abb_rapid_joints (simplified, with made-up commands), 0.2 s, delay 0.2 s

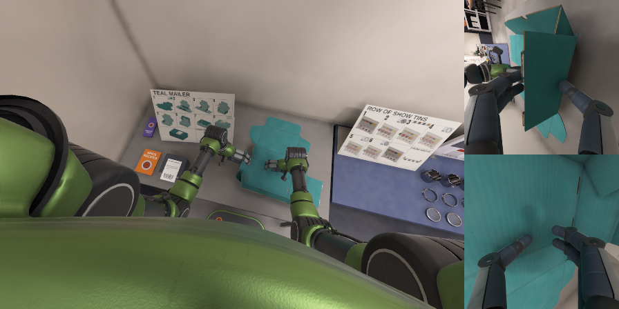R joints -7 3 70 -6 -73 -82, 451 -108 30, 0 56 -83, -1 83 56, 31, tips 0 -23 144, 12 24 147, -12 24 147. L joints -9 -3 88 10 -84 -87, 419 43 121, -7 -76 -65, 6 64 -76, 55, tips 0 36 145, 12 -35 146, -12 -35 146. Torso joints 821. Base. Camera 84 16 1002, 38 9 -92, 24 -97 0
T_ROB_R: MoveAbsJ [-7.0,3.1,69.7,-6.1,-73.2,-81.8], v10, fine, tool0;
T_ROB_R: g_MoveTo 30.7;
T_ROB_R: Set_thumb [0.0,-23.5,144.3];
T_ROB_R: Set_index [11.5,24.4,146.7];
T_ROB_R: Set_middle [-11.5,24.4,146.7];
T_ROB_L: MoveAbsJ [-8.8,-3.1,88.1,9.6,-84.4,-87.4], v10, fine, tool0;
T_ROB_L: g_MoveTo 54.8;
T_ROB_L: Set_thumb [0.0,36.5,145.2];
T_ROB_L: Set_index [11.5,-35.4,146.5];
T_ROB_L: Set_middle [-11.5,-35.4,146.5];
Set_torso [820.7];
Set_base [0.0,0.0,0.0];

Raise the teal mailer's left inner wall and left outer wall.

T_ROB_R: MoveAbsJ [-6.9,3.6,67.0,-5.4,-71.2,-82.1], v60, fine, tool0;
T_ROB_R: g_MoveTo 63.4;
T_ROB_R: Set_thumb [0.0,-56.0,146.5];
T_ROB_R: Set_index [11.5,24.1,146.8];
T_ROB_R: Set_middle [-11.5,24.1,146.8];
T_ROB_L: MoveAbsJ [-18.4,-2.8,89.0,9.9,-84.1,-77.8], v200, fine, tool0;
T_ROB_L: g_MoveTo 54.3;
T_ROB_L: Set_thumb [0.0,35.3,146.2];
T_ROB_L: Set_index [11.5,-35.3,146.5];
T_ROB_L: Set_middle [-11.5,-35.3,146.5];
Set_torso [819.5];
Set_base [0.0,-0.1,0.0];
